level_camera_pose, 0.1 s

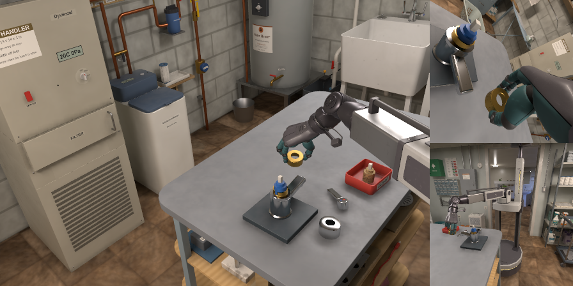R 190 679 981, 1 96 29, -100 -2 8, 43, tips 15 16 122, 24 74 123, 6 74 123, -8 29 65, -17 31 57. Camera 1678, -5 53 85, 100 9 0
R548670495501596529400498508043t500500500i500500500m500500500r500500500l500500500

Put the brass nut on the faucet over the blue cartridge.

R544663488491595531403499475028t502519496i499490499m500490498r500500499l500500501
